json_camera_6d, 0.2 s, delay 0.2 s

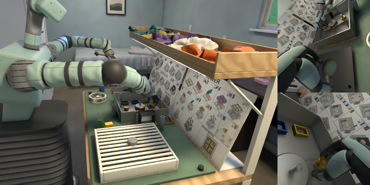R 74 71 1105, 7 87 49, 62 -42 66, 34, tips 12 16 105, 18 63 106, 3 63 105. L -162 -130 1316, -4 93 37, -82 -24 51, 19, tips 14 -17 90, 14 -61 92, 5 -36 62. Base. Camera 521, 4 -93 -37
{"right": {"position": [0.074, 0.071, 1.105], "rotation": [-0.779, -0.256, 0.572, 0.623, -0.422, 0.659], "gripper": 0.034, "thumb": [0.012, 0.016, 0.105], "index": [0.018, 0.063, 0.106], "middle": [0.003, 0.063, 0.105]}, "left": {"position": [-0.162, -0.130, 1.316], "rotation": [-0.566, 0.290, -0.771, -0.823, -0.240, 0.514], "gripper": 0.019, "thumb": [0.014, -0.017, 0.090], "index": [0.014, -0.061, 0.092], "middle": [0.005, -0.036, 0.062]}, "base": [0.000, 0.000, 0.000]}

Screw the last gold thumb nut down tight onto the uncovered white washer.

{"right": {"position": [0.078, 0.068, 1.104], "rotation": [-0.936, -0.166, 0.311, 0.352, -0.497, 0.793], "gripper": 0.034, "thumb": [0.012, 0.016, 0.105], "index": [0.018, 0.063, 0.106], "middle": [0.003, 0.063, 0.105]}, "left": {"position": [-0.162, -0.130, 1.317], "rotation": [-0.567, 0.290, -0.771, -0.823, -0.241, 0.514], "gripper": 0.019, "thumb": [0.014, -0.017, 0.090], "index": [0.013, -0.061, 0.092], "middle": [0.005, -0.037, 0.062]}, "base": [0.000, 0.000, 0.000]}
